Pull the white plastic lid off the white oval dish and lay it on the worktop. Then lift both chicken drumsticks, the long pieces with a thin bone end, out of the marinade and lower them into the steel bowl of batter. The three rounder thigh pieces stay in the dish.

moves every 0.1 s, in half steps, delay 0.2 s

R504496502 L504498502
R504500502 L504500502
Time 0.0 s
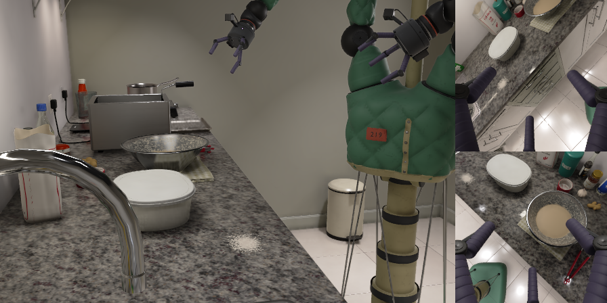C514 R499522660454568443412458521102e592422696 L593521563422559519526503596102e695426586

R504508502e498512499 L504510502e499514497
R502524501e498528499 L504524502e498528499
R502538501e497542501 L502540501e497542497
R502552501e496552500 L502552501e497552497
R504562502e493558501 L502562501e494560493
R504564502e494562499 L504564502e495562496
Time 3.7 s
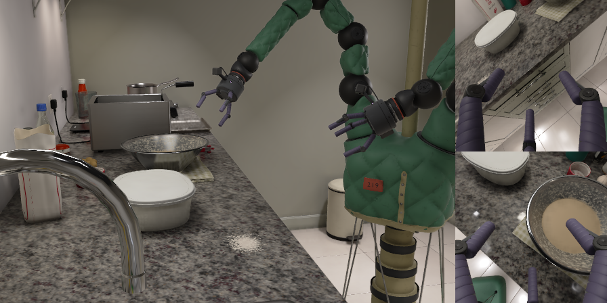C514 R487565640449566445414458529102e581468694 L571569562414549515515495599084e680477578

R427500371494514504500 L369534492518474523500
R427500371494512504500 L369532492518474523494
R425502370494512504500 L369534492520474524500
R425502370494512504500 L369532492520476524493
R425504370495512502500 L369534492521476522500
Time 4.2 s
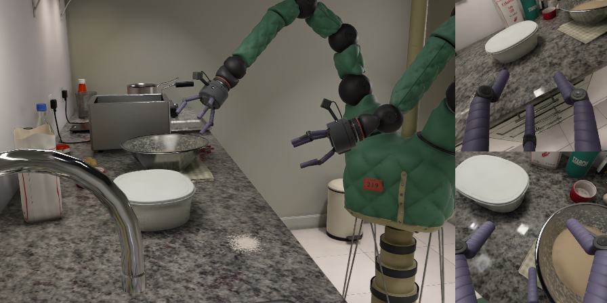C514 R471566614443564447418458538102e566476684 L545576560406534506500483599066e659492574

R425506370495512502500 L367534491519476521494
R422506371494512504500 L369534492519474521500
R422508371494512504496 L369532492518474523494
R423508374494512504500 L371532493518476523500
R425508375494510504469 L375530492518476523496
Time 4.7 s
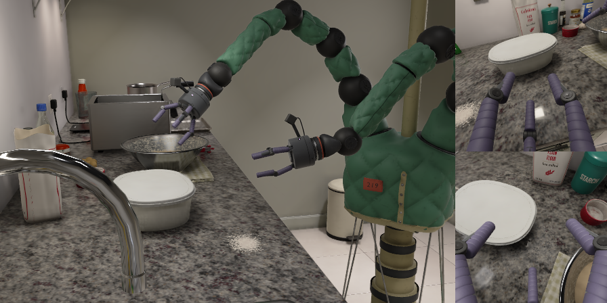C514 R456568589439561450421458545102e552486667 L518584558402520495488469594054e638510575

R427512375497510503500 L384528492519478521500
R427514375497510503461 L396526495516480518500
R431516381497508503500 L417520495513484514500
R438516391497508503484 L438514497510488513500
R450512413497506503500 L464506498
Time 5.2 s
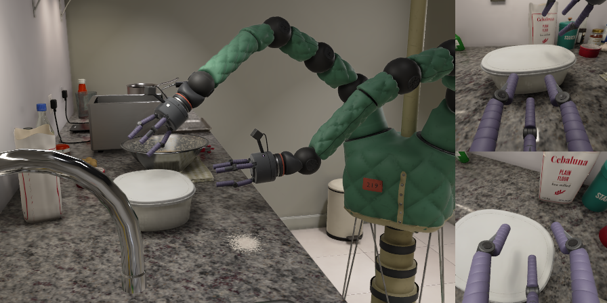C514 R441571564434559453425459552058e541501647 L493591556402508481480455587044e620530582

R465508435497504503500 L483500499502496505497
R482502462 L496494500501498503500
R493498482 L501494503
hold
hold
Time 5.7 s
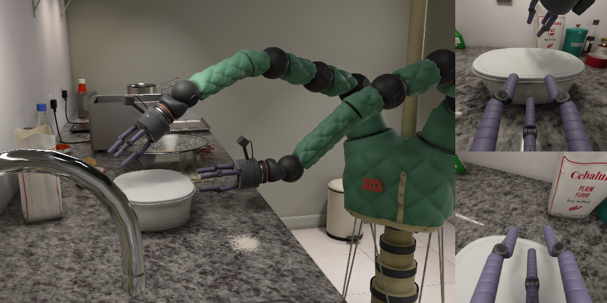C514 R430575546432558455428459556042e538523630 L484593555403503476478450584042e614539585

hold
hold
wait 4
R509494504 L506494501
R513492505 L506492501
hold
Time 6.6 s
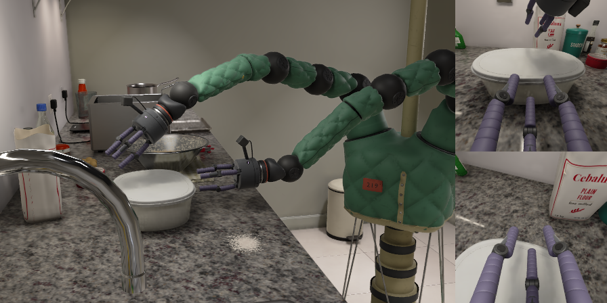C514 R430575545432557455428459556042e538525629 L484593555403503476478450584041e613540585

hold
hold
hold
R508510501 L493500497
R510524498 L482504492
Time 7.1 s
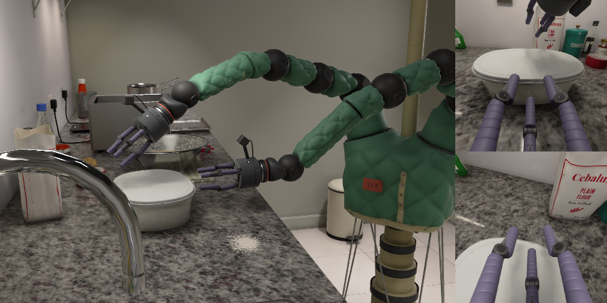C514 R430574546432557455428459556042e538523630 L484593555403503476478450584041e614539585

R512540497 L472506490
R513548495 L470500489
R512546498 L479486493501500498500
R511538500 L490472498
R508522501499498502500 L498462499502500496500
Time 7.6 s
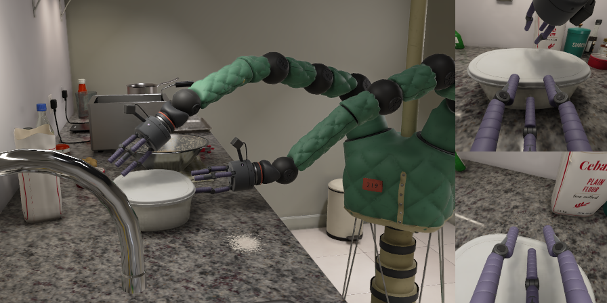C514 R431581545432558455428459556042e538525629 L480594554403503476478450584041e611543586

L502458501
L503456499500500496500
R507498503500500500500 L498462499
L485472496
L468480493501500498500
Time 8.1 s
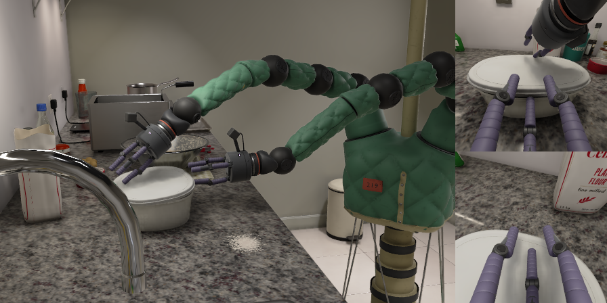C514 R432585545432557454428459556041e537528629 L478587553403506476476450583041e611539586

L458488491
L458492491
L473494493
L486494496
hold
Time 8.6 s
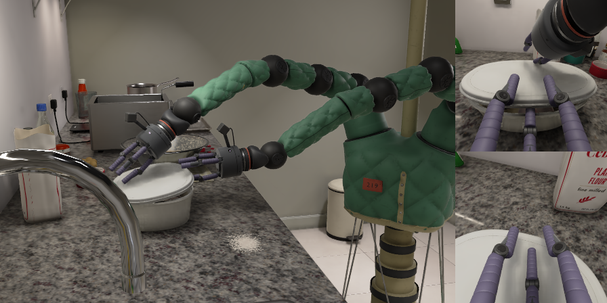C514 R431585545432557454428459556041e537528629 L471585552403507476476450583041e608542587

L502496501500500500460
L504496502
hold
hold
hold
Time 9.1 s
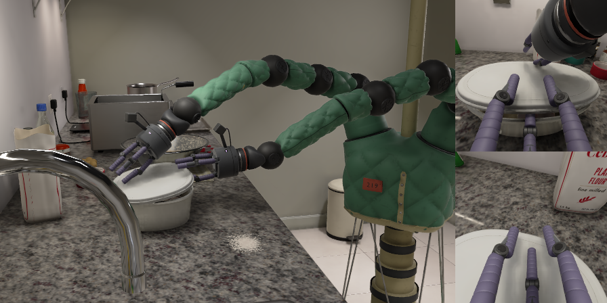C514 R432585545432557454428459556041e537528629 L470585551403507476476450583041e607544587

hold
hold
R509488504
R511474505 L504494502499500502500
R516452509 L504488502498500504500
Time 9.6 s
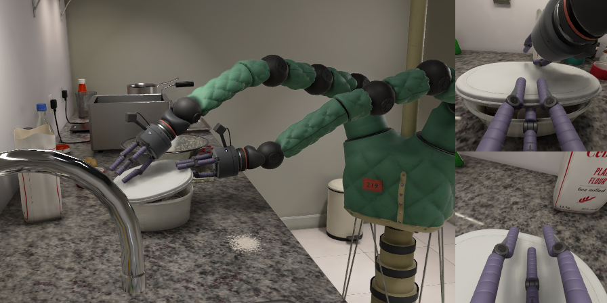C514 R432585545432557454428459556041e537528629 L470585551403507476476450583020e607544587

R518430510 L504480502499500508500
R522412514 L502468501497500512500
R524402515 L502458501496500515500
R526402515 L500454500497500518500
R525410513 L502452501497500518500
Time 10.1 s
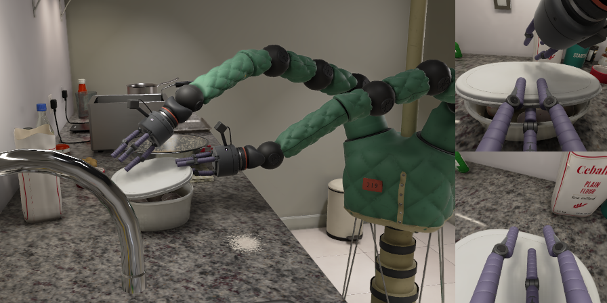C514 R434575546432557454428459556042e538520631 L470582551403503476478450584019e607544587

R521428511 L502458501497500516500
R516444509 L502464501496500514500
L502476501
R507480503
hold
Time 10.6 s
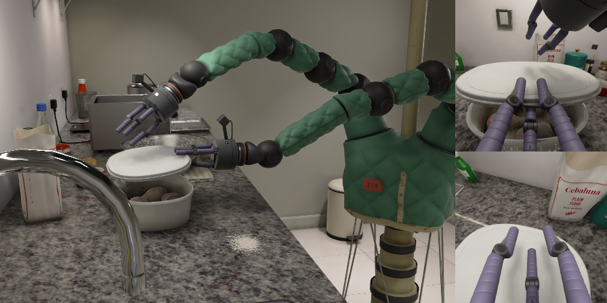C514 R437560548432557454428459556042e541508635 L469575551403492476483450585019e607545588

hold
hold
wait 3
L506494501
R504496500
hold
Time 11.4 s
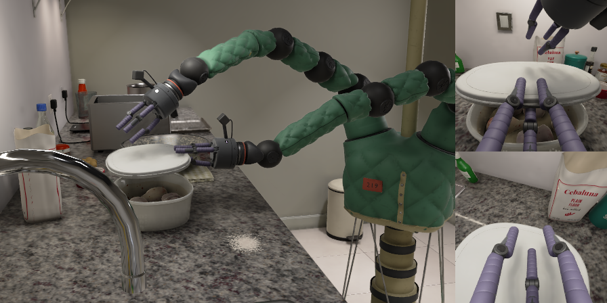C514 R437559548432557454428459556042e542507636 L469574551403491476484450585019e607545588

hold
hold
L515496491
L526496479500496500500
L545494461500492500500
L560494445500490500500
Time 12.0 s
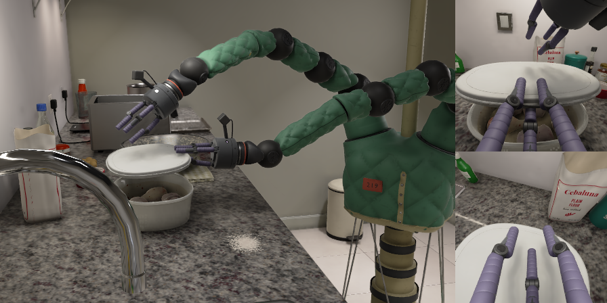C514 R437559548432557454428459556042e542507636 L469574551403491476484450585019e607545588

L577494426500488500500
L590496410500484500500
L598496403500482500500
L603496396500482500500e559482460
L606496395500482500500e561490463
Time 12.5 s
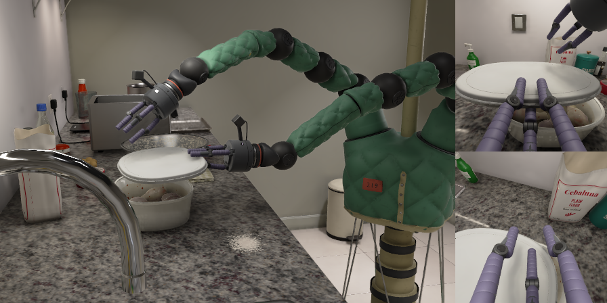C514 R437559548432557454428459556042e542507636 L481574539405492470478450584019e613538581

R507498503500500500510 L606496393500482500500e561492463
R516508503501500498500 L606496393500480500500e557490463
R525520502504500495524 L605498397500480500500e554490464
R536536502506500492500 L598506403501482498500
R547546503507500490537 L590518412504484495500
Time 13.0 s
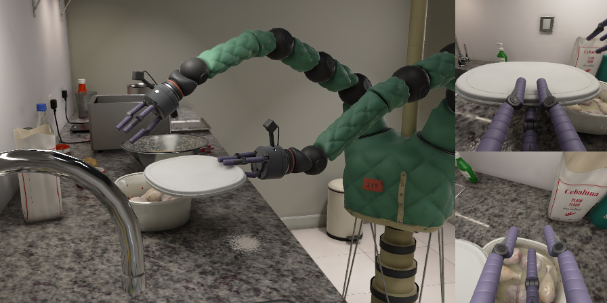C514 R437559548432557454428459556042e542507636 L501574519409492458467450580019e626533574

R551552502507500488500 L572542428507488490500
R554554501507500488531 L555566447509490484500
R553556503509500489500 L538590466513494480500
R551556502509502489514 L524602480515496476500
R547550503507502490500 L515596489515498476500
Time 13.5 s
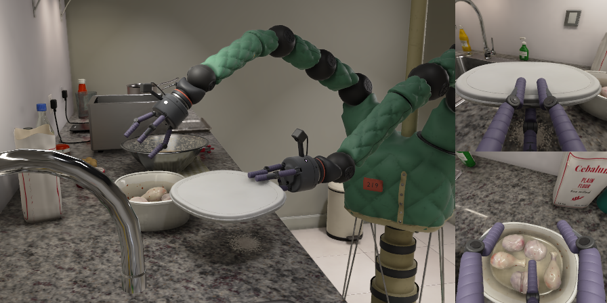C514 R445568548436564457425462554088e543505636 L517580502414498449457450575019e634532567

R542542503507500490500 L510584496514500478500e493536495
R530526502 L508560497513500480500e497530503
L504542500513500480510e500532515
L501520498511500479504e501528522
L498512499515500474531e501528529
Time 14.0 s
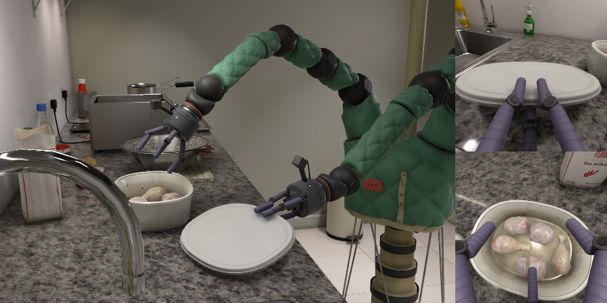C514 R453579549441570460423464552102e544505635 L520598499416516449448450570019e634537566

L494504498519500467500e496526531
L492488492522500464540
R506494502 L492488494524500460540
L490492493526500459540e462504497
L490502493527500457524e451494481
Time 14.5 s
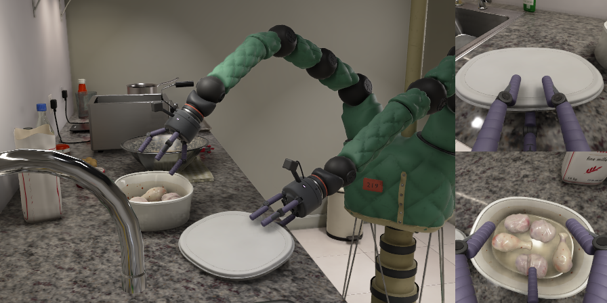C514 R454579548441571460422465552102e544505635 L519601498420536451439453565043e634541571

L492508492527498457512e444484469
L495510496524500458500e444488469
L502510501523500462503e448496474
L509508504520500467500e456496475
L514508508516500472500e464502482
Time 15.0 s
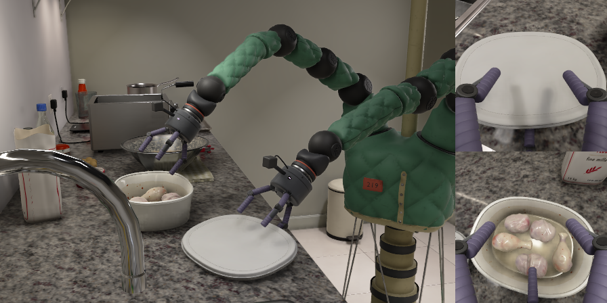C514 R454579549441571460422465552102e544505635 L516602496435565460427462557093e626540569

L517506512513500480500e475502487
L520502513508500486500
L533498519
L547494527
L563484536499500502500e553420499
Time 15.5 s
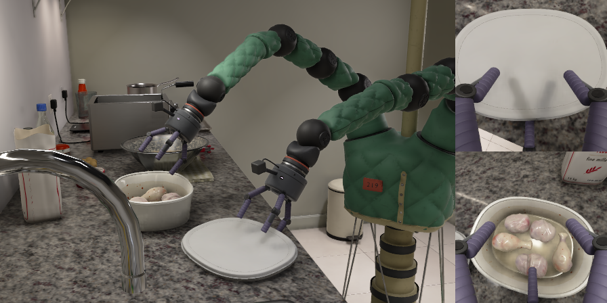C514 R454579549441571460422465552102e544505635 L517605497448580469421469553095e621538565

L575476543495500507500e566404502
L580462547492500514500e581396509
L582450548487500520500e589400516
L577440548485500524500e589416525
L573440548485500526500e590442538
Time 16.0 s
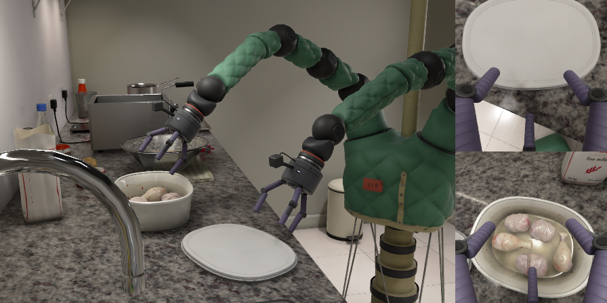C514 R454579549441571460422465552102e544505635 L529602504447578467421469553095e631521566

L565442545487502525500e586472548
L555454539491502520500e574492547
L542466529494502515500e555504539
L526480515e530506521
Le512502507
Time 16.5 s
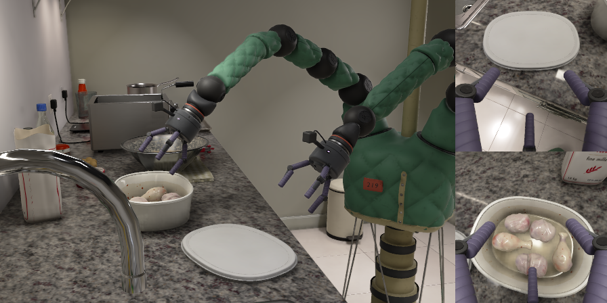C514 R454579549441571460422465552102e544505635 L542591512435565460427462557094e650510574

L506494502
hold
hold
R504496502
hold
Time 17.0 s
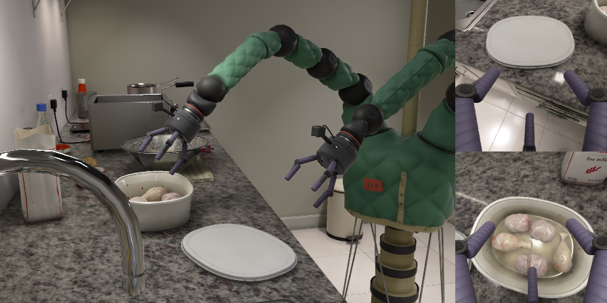C514 R454579548441571460422465552102e544505635 L545589514433562459429460558095e654510577

hold
hold
R502496501
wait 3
R502500505501504498500
R502504510500510496491
R502512516500516489500
R501518522500522485481
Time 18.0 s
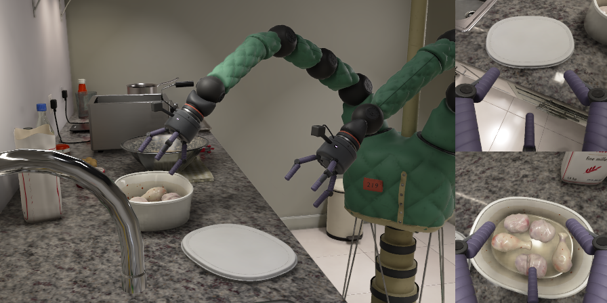C514 R453580549441571461423465553102e544505635 L545589514433562459429460558095e654510577

R501524529500528478500
R499528532501534477485
R498530536500538474500
R498530536502538475491
R500530535502536475500
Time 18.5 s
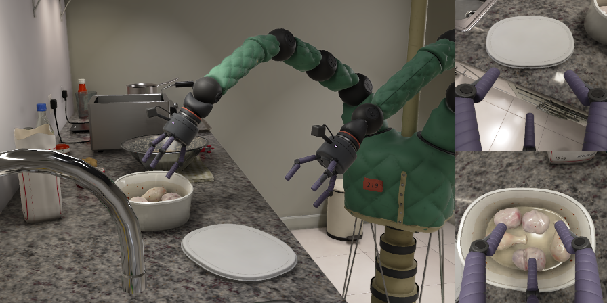C514 R453584553445578471429474566073e543508633 L545589514433562459429460558095e654510577

R500526530500532478497 L502496501
R500526526501524483500
R497530523501518487500
R494540519
R492548518
